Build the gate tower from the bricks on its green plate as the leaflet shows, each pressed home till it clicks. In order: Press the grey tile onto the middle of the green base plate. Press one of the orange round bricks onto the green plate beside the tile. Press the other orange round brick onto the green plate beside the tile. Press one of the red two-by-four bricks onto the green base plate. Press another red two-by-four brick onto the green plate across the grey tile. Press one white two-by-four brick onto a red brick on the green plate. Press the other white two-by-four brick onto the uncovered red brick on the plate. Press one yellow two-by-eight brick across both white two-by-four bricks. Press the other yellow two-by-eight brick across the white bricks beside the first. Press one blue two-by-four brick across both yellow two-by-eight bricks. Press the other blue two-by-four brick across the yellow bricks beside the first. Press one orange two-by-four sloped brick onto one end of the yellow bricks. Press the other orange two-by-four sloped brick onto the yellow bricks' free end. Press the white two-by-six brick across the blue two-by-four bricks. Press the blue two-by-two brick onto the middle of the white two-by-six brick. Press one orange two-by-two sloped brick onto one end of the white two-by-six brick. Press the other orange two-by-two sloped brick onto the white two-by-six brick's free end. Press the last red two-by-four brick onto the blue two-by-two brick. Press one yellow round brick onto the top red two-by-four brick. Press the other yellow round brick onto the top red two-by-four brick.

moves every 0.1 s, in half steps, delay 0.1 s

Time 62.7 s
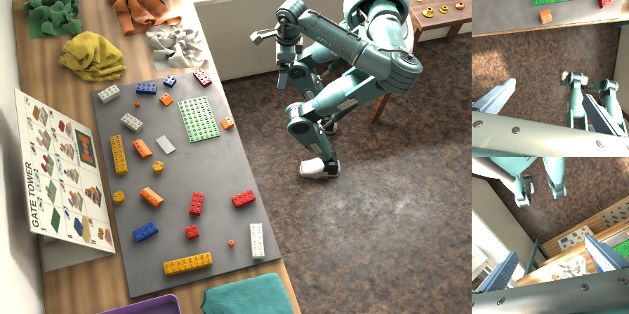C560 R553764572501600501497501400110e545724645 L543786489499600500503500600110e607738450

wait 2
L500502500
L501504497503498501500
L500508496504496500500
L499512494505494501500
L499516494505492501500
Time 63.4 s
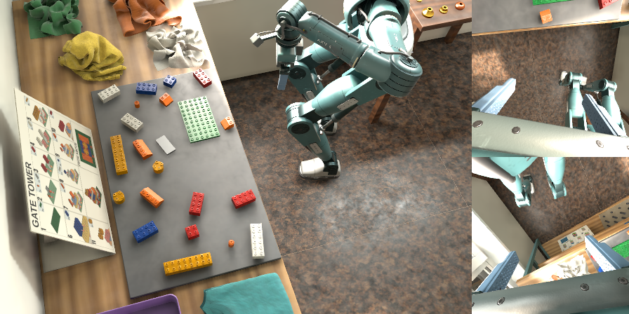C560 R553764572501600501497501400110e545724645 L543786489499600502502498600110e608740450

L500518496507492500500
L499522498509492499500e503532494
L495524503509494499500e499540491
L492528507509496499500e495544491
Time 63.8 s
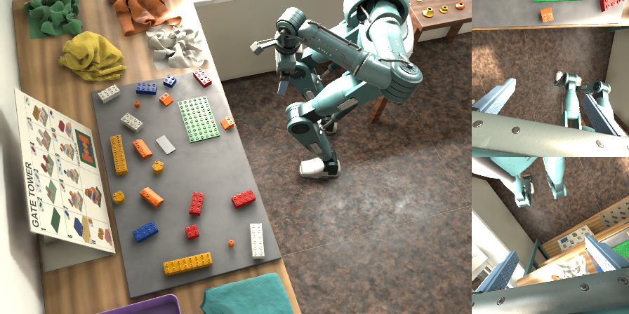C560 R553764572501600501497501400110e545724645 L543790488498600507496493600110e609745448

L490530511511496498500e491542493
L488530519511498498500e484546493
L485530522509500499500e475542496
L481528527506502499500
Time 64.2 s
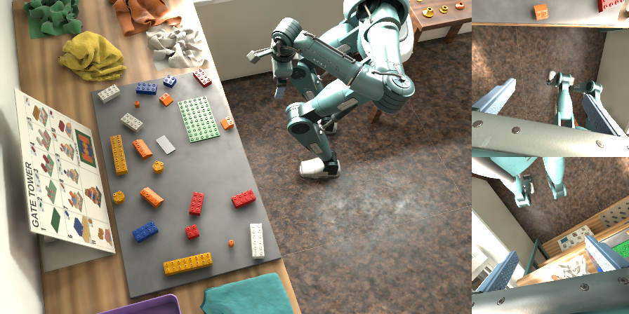C560 R553764572501600501497501400110e545724645 L541796490499599514494486599110e607754447

L480526533506504499500
Re500500500 L479524535503506498500e459528505
L479520535500506500500e457518506
Re500500500 L476518537497508499500e449510509
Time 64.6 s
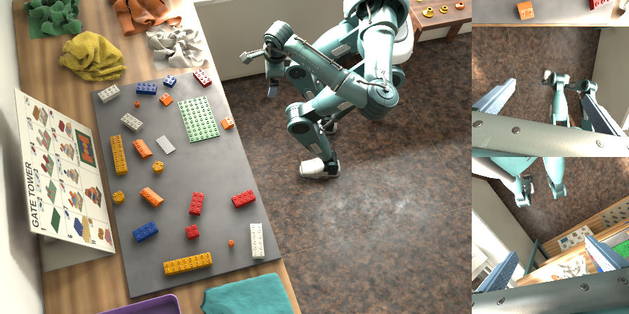C560 R553764572501600501497501400110e545724645 L537802496500598519496481598110e600762447

L477516539495510499500e448508510
L479510531493510500500e451498510
L481508527491510501500e454496513
Re501500502 L481506523489510502500e460488512
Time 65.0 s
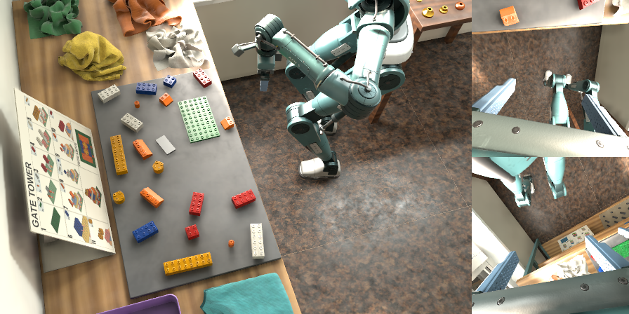C560 R553764572501600501497501400110e545723645 L532805504502599515502485599110e589763450

L483504519489508502500e464484510
Re501500502 L485500514489506502500e469482511
L487498510489506502500e477482511
L488498507490506503500e478482510
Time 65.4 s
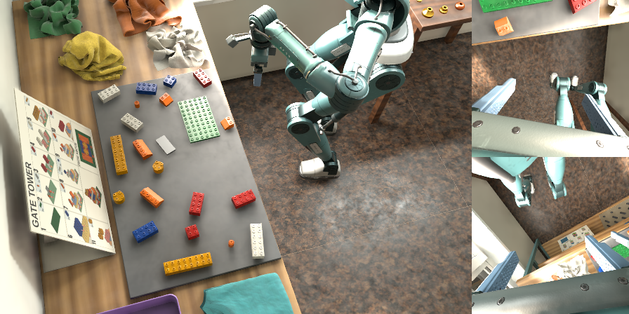C560 R553764572501600501497501400110e545723645 L529806508502600507508492599110e581761452

L491498505492504502500e485488506
L493500504494502501500e489492504
L496500500496500500500e491492505
hold
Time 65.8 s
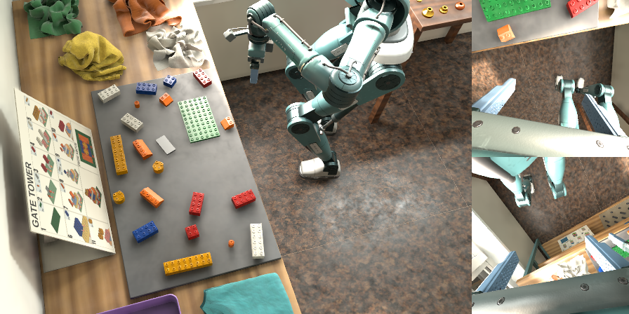C560 R553764572501600501497501400110e545723645 L526805509500600501511499599110e577758454

hold
hold
hold
hold
B504502503
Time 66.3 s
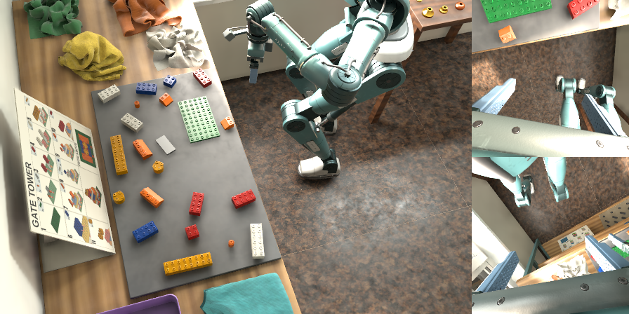C560 R553764572501600501497501400110e546723645 L526805509500600500511500599110e577757454

B512507509
B522512517
B531517524
B539522530
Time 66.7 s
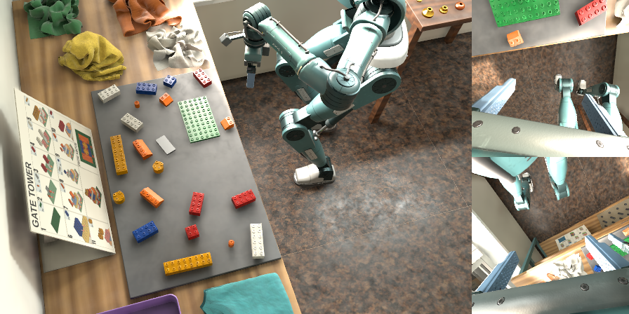C560 R547763566500600501501501400110e540723640 L523805503500600500508500600110e576757451

B546527535
B552530540
B556533544
B558535546
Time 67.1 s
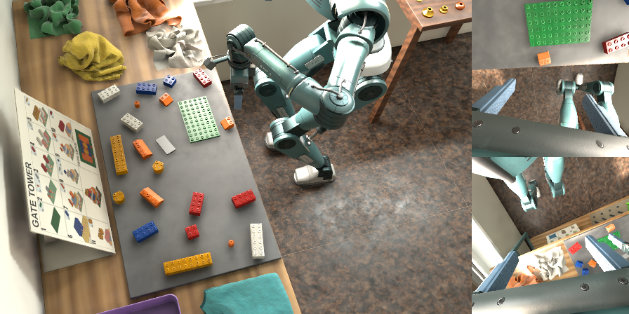C560 R529764547500600501511501401110e515723621 L511805481500600500497500600110e570757436

B560536547
L500500500 B561536548
B559535546
B555533543
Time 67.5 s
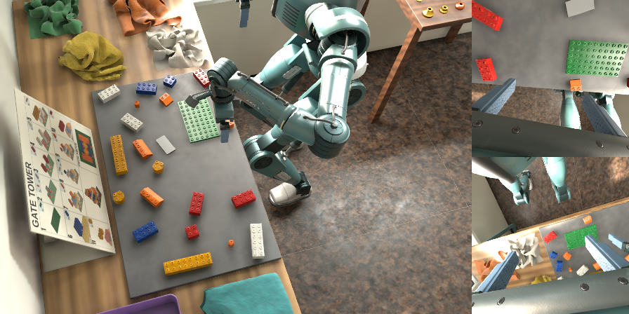C560 R509764519501600501525501403110e486723591 L501805452500600501483500599110e565757415

B551530540
B545526536
B538522530
B530517523
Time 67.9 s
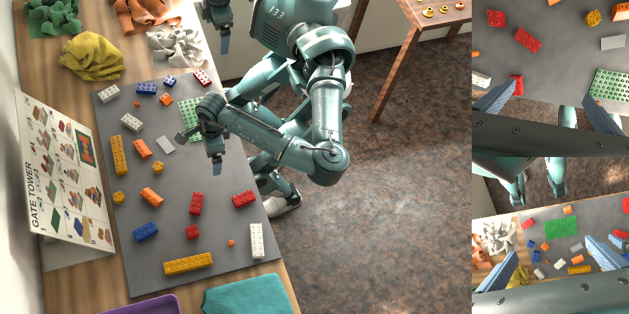C560 R496764495500600501535501407110e464723562 L495805427500600501472499596110e564757397

B522512517
B512506510
hold
hold
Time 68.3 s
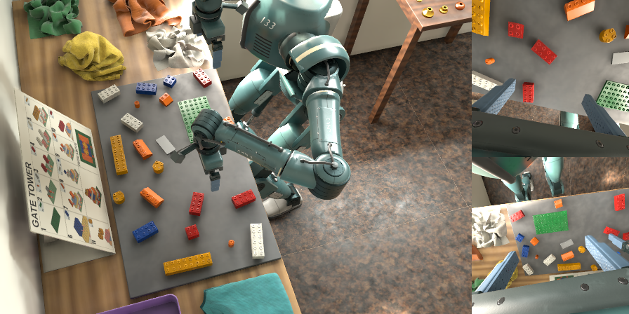C560 R492764485500600501539501408110e455723549 L494806417500600501468499595110e563757389

hold
hold
hold
hold
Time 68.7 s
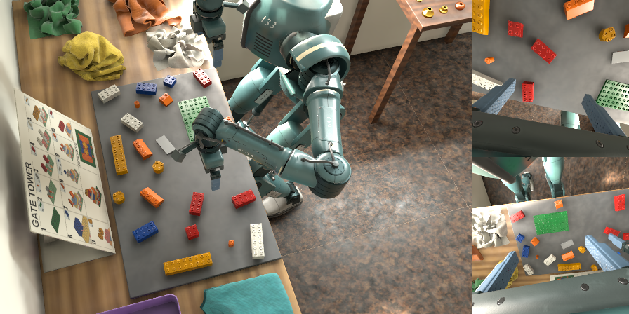C560 R493764486500600501539501408110e455723549 L494805418500600501468500595110e564757389

R493514495500498500472 L506510487500500500460
R485534486500496500500 L514522469500500500460
R471560475500494500500 L524540442500500500460
R462578467500492500500 L532552423500500500460
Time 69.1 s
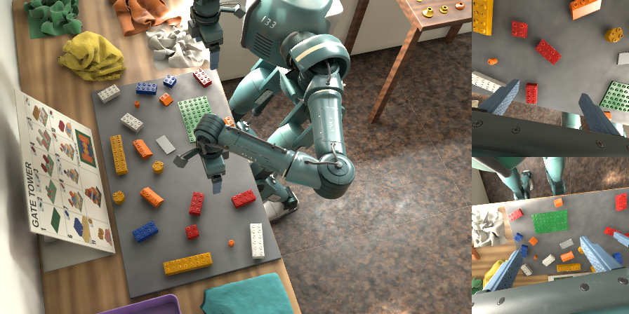C560 R490768484500600501541501409091e454725548 L496808414500600500468500595094e566758389

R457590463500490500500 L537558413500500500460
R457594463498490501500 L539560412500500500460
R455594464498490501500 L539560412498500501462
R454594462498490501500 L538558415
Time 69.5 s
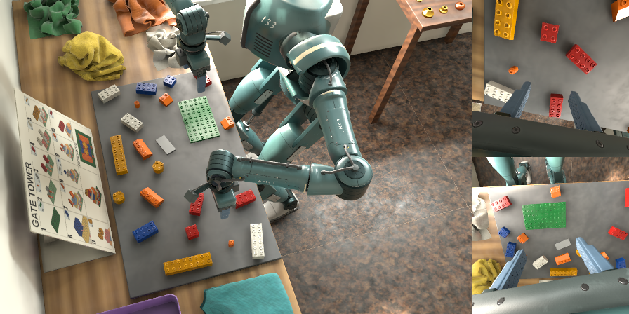C560 R481789475500600500548500412082e450739544 L505822393500600500468500595054e580761391

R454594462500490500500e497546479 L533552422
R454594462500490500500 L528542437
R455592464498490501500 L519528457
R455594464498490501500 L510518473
